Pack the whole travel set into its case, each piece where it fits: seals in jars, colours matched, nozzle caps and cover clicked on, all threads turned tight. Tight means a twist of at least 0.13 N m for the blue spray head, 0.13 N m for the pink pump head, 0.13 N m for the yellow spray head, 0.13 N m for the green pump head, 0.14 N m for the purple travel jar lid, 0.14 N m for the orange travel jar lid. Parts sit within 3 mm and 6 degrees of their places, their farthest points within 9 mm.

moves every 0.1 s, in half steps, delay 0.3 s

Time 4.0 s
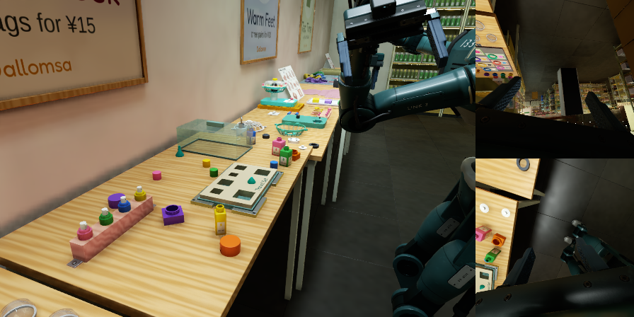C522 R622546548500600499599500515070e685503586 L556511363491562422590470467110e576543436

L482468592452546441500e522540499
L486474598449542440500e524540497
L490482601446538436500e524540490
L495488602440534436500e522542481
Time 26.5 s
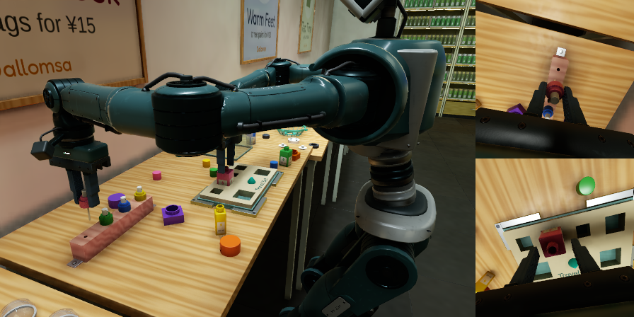C522 R495592463500600500540500592058e538528523 L427580390500600500405500530027e486525344

R573502576500528500500 L573490579500418500500e488488520
R573502579502528499500 L573488579501418502500
R572504577501528497500 L573488579503420501500
R573504579499528498500 L573488579503418501500
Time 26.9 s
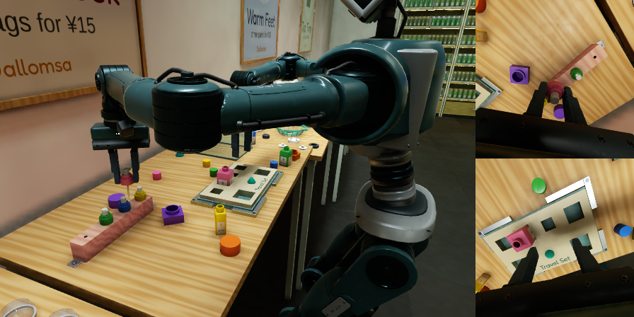C522 R508586477500600499557501582058e549525539 L443576407500600499405499470027e486524345

R572502577499526498500 L572490577501418502500
R572502577500526500500 L574490578501418502500e477486558
R572502577502528499500 L574488578503420501500e479482562
R574502578501528497500 L573488579503418501500
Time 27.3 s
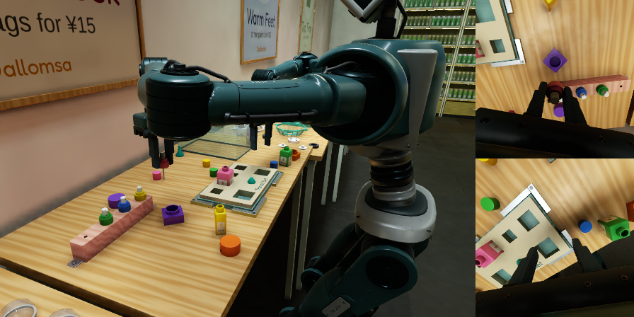C522 R524587494500600499573501568058e569525554 L459573424500600500440500420027e482522353

R573502579499528498500 L573488579502418499500
R572508577500528500500 L572488577502420499500
R566518571502526499500 L570492574503420501500
R548536551502522499500 L556512561501428502500
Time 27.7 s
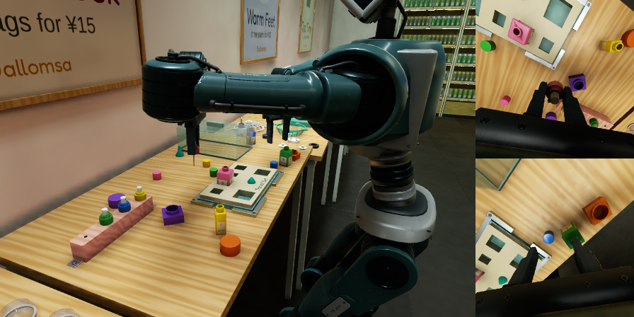C522 R541587511500600499586500551058e594526563 L476571441500600500497500400027e477519367

R529552532500520500500e544508492 L540532544500440500500
R512546514500514500500e514502497 L521538522502460499500
R503532505e497502499 L507532508502480499500
R500524500500502500500e493506499 L502526499500492500500
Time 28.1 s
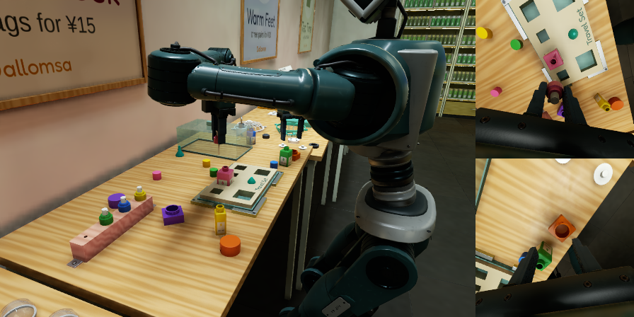C522 R555591526500600499594500533058e619527563 L491570457500600500552500415027e475517384

R500518500e495508498 L499518498
R500510500 L500510500
hold
hold
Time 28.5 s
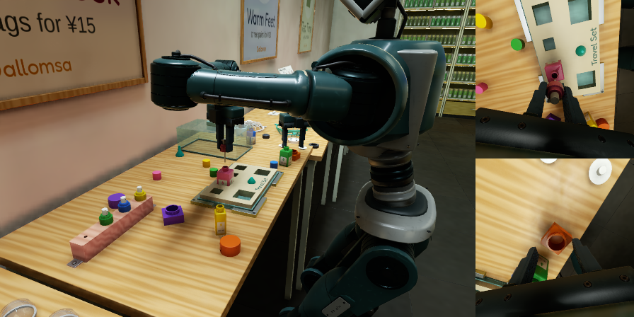C522 R557599528500600499596500527058e620528563 L493577460500600499568499427027e474520388

hold
R502508504500500500490 L501512502502492499500
R505516504 L502524504502482499500
R504518503 L501530502500480500500
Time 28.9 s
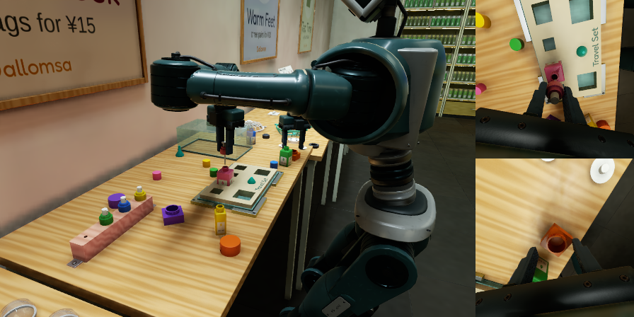C522 R557601528500600499596500527058e620529563 L493579460500600500568500427027e474521388

R501516502500500500482 L501530502500480500500
L500530500502480499500
R500502500 L500530500502482499500
L502528499502482499500
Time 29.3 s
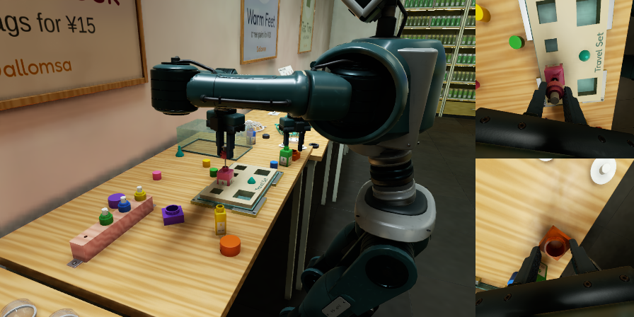C522 R557603528500600499596500527048e621529563 L494583461500600500576500434027e474523388

L501524502500492500500
R500500500500500500495 L501514502500536500500e500500504
L502508499499584498500e500494504
L502508499499608498500
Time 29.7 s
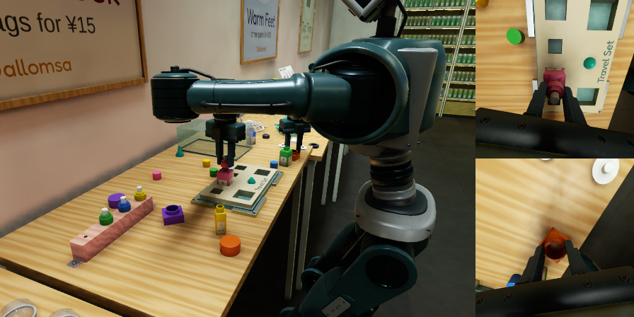C522 R557604528500600499596500527035e620530563 L494590461501600501584499446027e474527388

L502508499499612498500
L502508499499612498500
L502508499499610498500
L502508499500612500500
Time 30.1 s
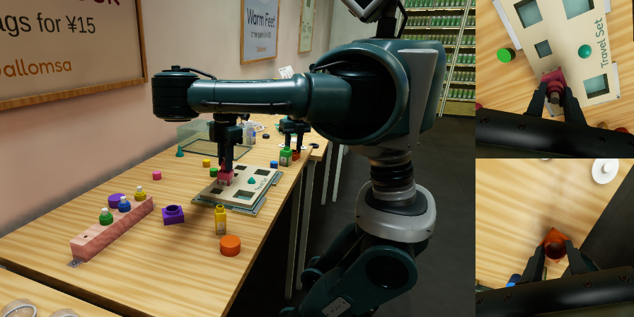C522 R557605528500600499596500527035e620530563 L494591461501600501548500412027e474526388

L502508499500614500500
L501508497500612500500
L499508498498610501500e499494503
L499508498498612501500
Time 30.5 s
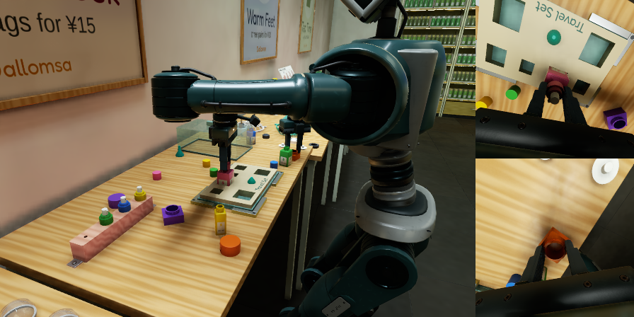C522 R557605528500600499596500527035e620530563 L494591461501600501467502405027e474526388

L499508498500612500500
L501508497500612500500
L501506497500612500500
L499506498500612500500
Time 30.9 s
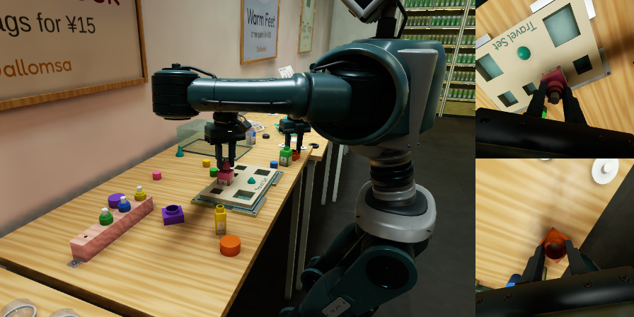C522 R557605528500600499596500527035e621530563 L494591461502600501408502461027e474525388

L499506498500612500500
L499506498500612500500
L499506498500612500500e501492502
L499506498500614500500
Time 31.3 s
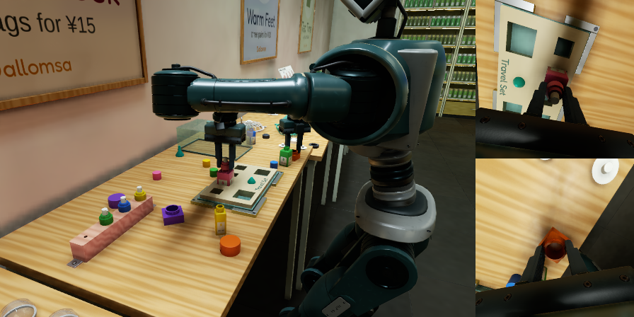C522 R557604528500600499596500527035e620530563 L494591461502600501409501542027e474525388

L499506498500612500500
L499506498500612500500
L500506500500610500500
L500506500500610500500
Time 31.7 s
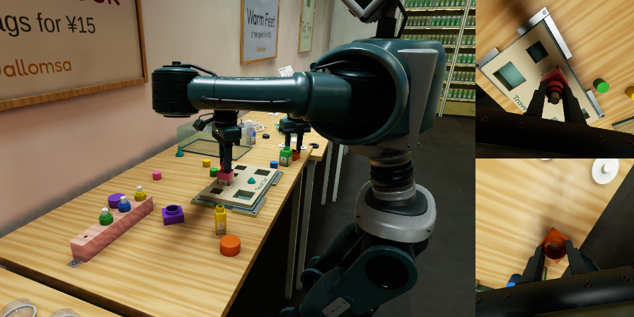C522 R557604528500600499596500527035e621530563 L494591461502600501471500596027e474524389

L500506500502612499500
L499506498502614499500
L500506500500612500500
L500508500500610500500e500496500
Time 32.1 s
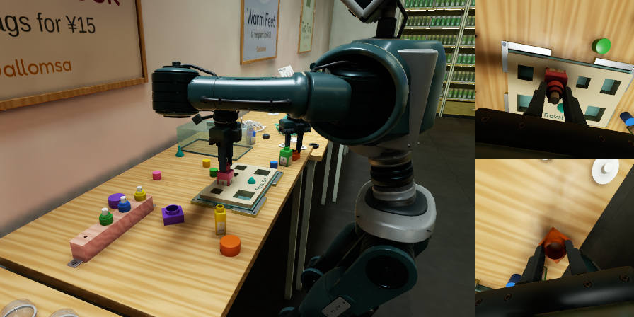C522 R557604528500600499596500527035e620530563 L494591461501600500551499586027e474524389

L500506500499604498500
L500506500499566498500
L500506500500524500500
hold
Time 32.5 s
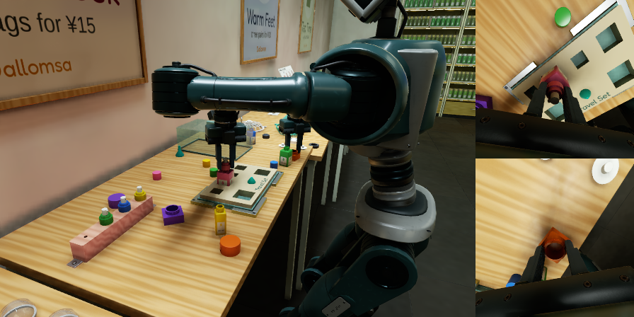C522 R557604528500600499596500527035e620530563 L494591461501600501598499520027e474524389

hold
L500504500499500498510
L501502502499492498508
L501500502500454500500
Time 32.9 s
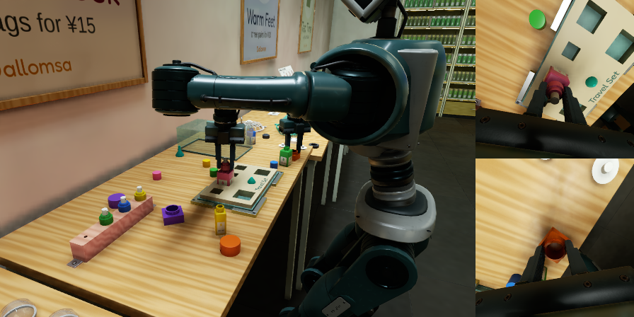C522 R557604528500600499596500527035e620530563 L494591461501600501600499490027e474524389

L502498499500414500500
L502500499500394500500
L500500500500390500500e500500500
L498500501500390500500
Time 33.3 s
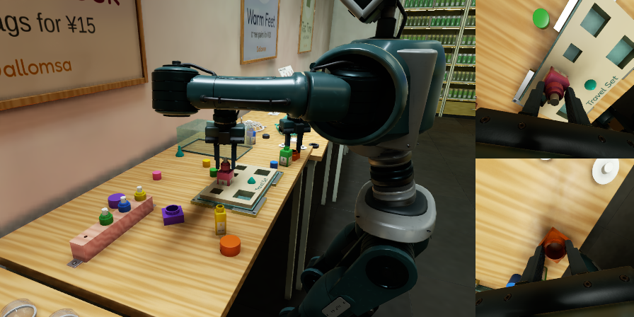C522 R557604528500600499596500527035e620530563 L494592461501600500600499505035e474524389

L498500501500390500500
L500500500500390500500e501496502
L500500500500390500500
L500500500500390500500
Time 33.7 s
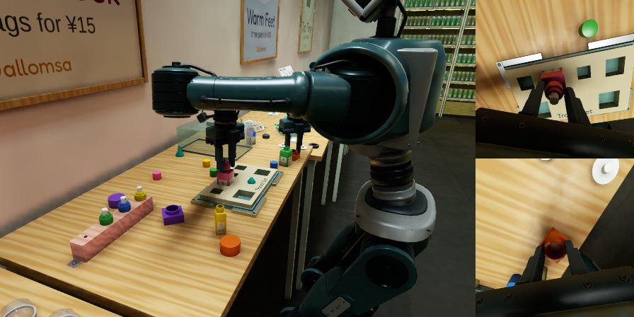C522 R557604528500600499596500527035e620530563 L494592461502600501564499577035e474525389

L500500500500390500500
L500500500500390500500
L500500500500392500500e498500501
L500500500498390501500
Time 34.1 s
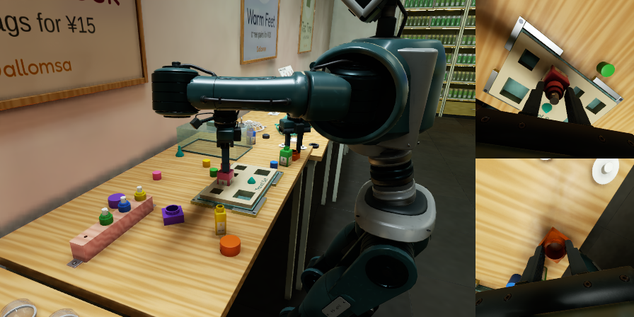C522 R557604528500600499596500527035e620530563 L494592461502600501486500599035e474525389

L500500500498390501500
L500500500500390500500e498502501
L500500500500390500500
L502500499500390500500
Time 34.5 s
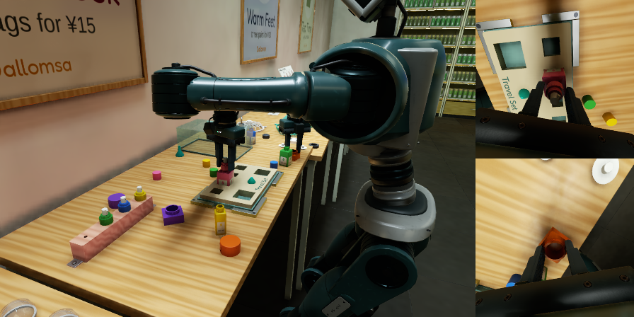C522 R557604528500600499596500527035e620530563 L494591461502600501417501556035e474525389

L500500500500390500500e498498501
L500500500500392500500
L500500500500390500500
L500502500500390500500
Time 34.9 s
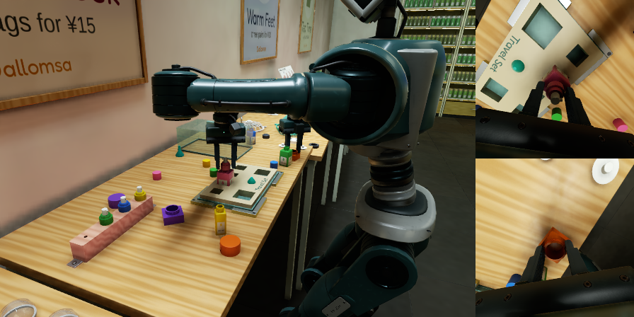C522 R557604528500600499596500527035e620530563 L494591461502600501403502476035e474526389

L500500500498390501500e499498503
L500500500498390501500
L500500500500390500500
L500500500500390500500
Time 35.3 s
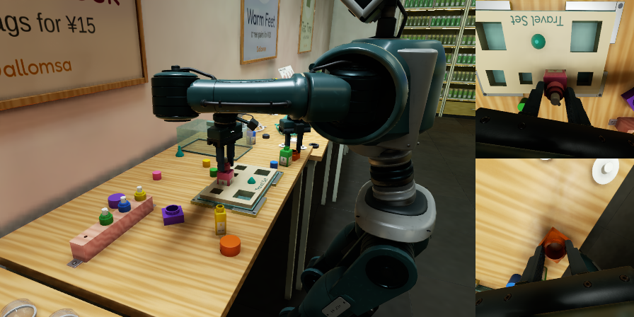C522 R557604528500600499596500527035e620530563 L494592461502600501452502412035e474526389

L500500500500390500500e500500500
L500500500500392500500
L500500500500400500500
L500500500500438500500
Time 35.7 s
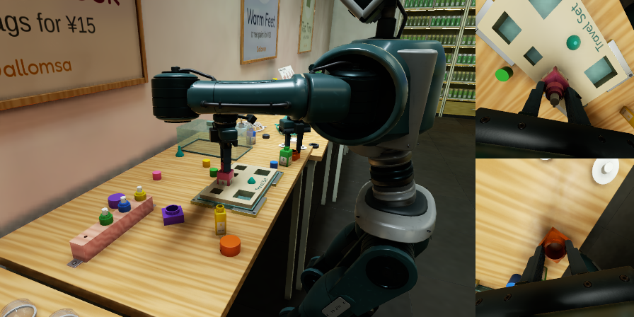C522 R557604528500600499596500527035e621530563 L494592461502600501534500406035e474527389

L500500500500476500500
hold
L500500500500500500487
hold
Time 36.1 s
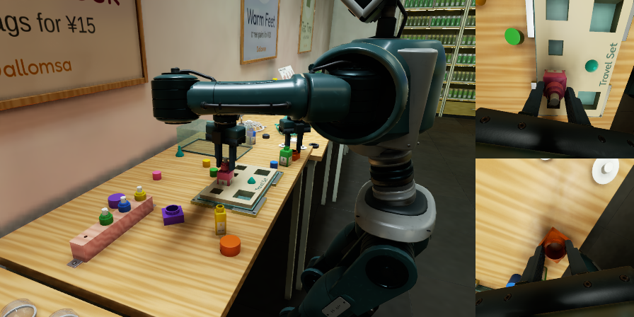C522 R557605528500600499596500527035e620530563 L494592461501600501586499448035e474527388

hold
hold
L500500500500508500500
L500502500500548500494
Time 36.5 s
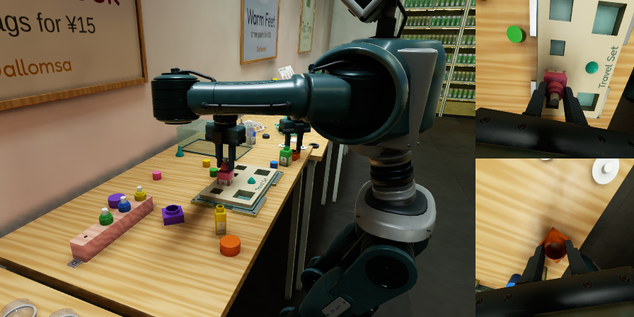C522 R557605528500600499596500527035e620530563 L494591461501600501587499450028e474527388

L500504500500588500500
L502504499500606500500e500492504
L500504500500610500500
L500504500500610500500
